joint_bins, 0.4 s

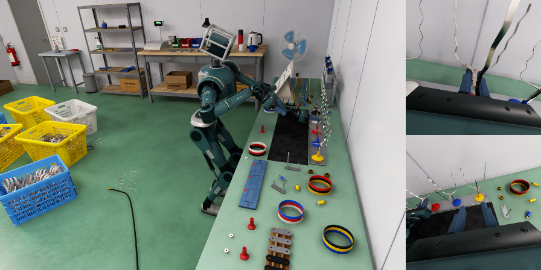R joints 70 76 -56 127 52 -68 53, 511 -316 271, 82 0 -57, 0 -100 0, 35. L joints 65 4 -87 58 -20 -54 99, 718 -3 105, 99 -1 -15, 0 -100 0, 10. Torso joints 361. Base. Camera 579 -1750 887, -32 82 -47, 94 34 -6

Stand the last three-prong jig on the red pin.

128 128 128 128 128 128 128 81 127 125 121 119 126 131 138 56 128 128 128 128
